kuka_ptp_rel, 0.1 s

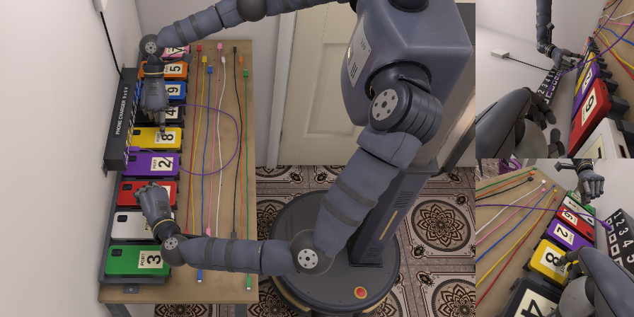R joints 62 16 -71 37 105 -68 -82, 618 -109 50, -5 1 -100, 0 100 0, 62, tips 15 -5 124, 15 101 125, 7 44 74, -10 40 66, -21 39 59. L joints 31 35 -39 61 136 -48 -135, 632 195 80, 64 -42 -64, 2 85 -53, 1, tips 17 -35 106, 18 -58 108, 6 -43 74, -10 -40 66, -21 -39 59. Torso joints 820. Base. Camera 368 805 1144, 2 -58 -82, -100 -3 0

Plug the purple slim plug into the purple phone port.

R: PTP_REL {A1 0.03, A2 -0.10, A3 -0.01, A4 0.09, A5 -0.08, A6 0.06, A7 0.20}
R: GRIP(70.2)
R: SET_thumb({thumb_x -1.3, thumb_y -0.1, thumb_z 0.2})
L: GRIP(0.4)
